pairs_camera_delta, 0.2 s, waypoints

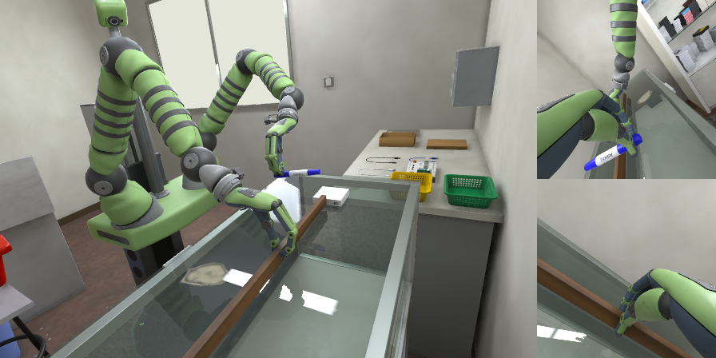R 22 148 597, 36 93 11, 78 -24 -58, 13, tips 15 26 147, 23 54 144, 6 55 143. L 35 -24 812, 10 99 -3, 46 -3 89, 13, tips 15 -27 147, 23 -55 144, 6 -56 143. Camera 385, -12 -93 -35

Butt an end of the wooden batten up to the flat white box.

R: position x=+5 y=+5 z=+13 rotation rx=+0.1 ry=-0.3 rz=-0.1 grip=-12 thumb thumb_x=+1 thumb_y=+10 thumb_z=+0 index index_x=-1 index_y=-7 index_z=-3 middle middle_x=+0 middle_y=-4 middle_z=-2 | L: position x=+0 y=+0 z=-1 rotation rx=+0.2 ry=+0.4 rz=+0.3 grip=-13 thumb thumb_x=+2 thumb_y=-14 thumb_z=-1 index index_x=-2 index_y=+9 index_z=-3 middle middle_x=+0 middle_y=+4 middle_z=-1
